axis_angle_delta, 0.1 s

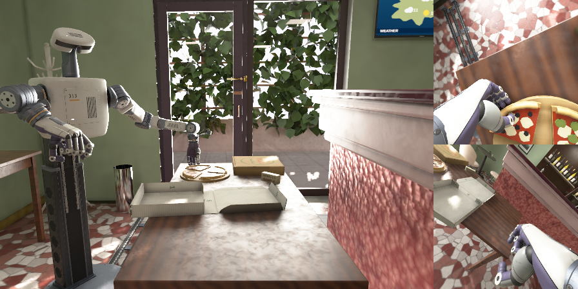R 565 -301 1084, 6 5 -100, 76 64 8, 28, tips 16 17 107, 16 77 108, 6 44 74, -9 40 66, -21 39 60. L 293 594 847, 55 -45 -71, 55 -45 71, 23, tips 15 -26 124, 21 -65 126, 4 -64 125, -13 -66 122, -28 -69 109. Base. Camera 1383 -730 1282, -57 80 -18, 81 58 -1

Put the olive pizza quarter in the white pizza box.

right position: 0.0 0.0 0.0; gripper: 2.9; thumb: 0.0 0.0 0.0; index: 0.0 0.0 0.0; middle: 0.0 0.0 0.0; ring: 0.0 0.0 0.0; little: 0.0 0.0 0.0
left position: 0.0 -0.4 -0.5; rotation: -0.02 0.03 -1.00 2.5; gripper: 1.5; thumb: 0.0 -0.4 0.0; index: 0.0 0.7 0.0; middle: 0.0 0.4 0.1; ring: 0.0 0.6 0.0; little: 0.0 0.5 0.0
base: 0.0 0.0 0.0
